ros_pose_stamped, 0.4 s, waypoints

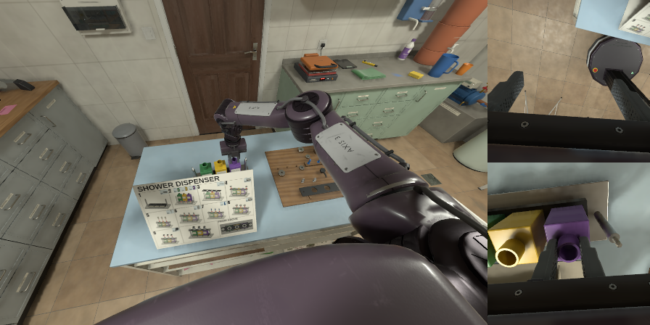R 610 -125 138, 0 0 -100, -9 -100 0, 26. L 326 485 456, 0 0 -100, 0 -100 0, 110. Base. Head -17 52. Camera 128 -20 753, 59 -19 -79, -30 -95 0
right_pose: {position: {x: 0.6100, y: -0.1248, z: 0.1380}, orientation: {x: 0.999, y: -0.047, z: 0.000, w: 0.001}}
right_gripper: {position: 0.0260}
left_pose: {position: {x: 0.3261, y: 0.4853, z: 0.4564}, orientation: {x: 1.000, y: 0.000, z: -0.001, w: 0.001}}
left_gripper: {position: 0.1100}
base: {forward: 0.0000, left: 0.0000, turn_left: 0.000}
head: {pan: -0.304, tilt: 0.906}

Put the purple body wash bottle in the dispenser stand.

right_pose: {position: {x: 0.6105, y: -0.1251, z: 0.1354}, orientation: {x: 0.999, y: -0.052, z: -0.002, w: 0.002}}
right_gripper: {position: 0.0400}
left_pose: {position: {x: 0.3255, y: 0.4855, z: 0.4566}, orientation: {x: 1.000, y: 0.000, z: -0.001, w: 0.000}}
base: {forward: 0.0000, left: 0.0001, turn_left: 0.000}
head: {pan: -0.301, tilt: 0.906}
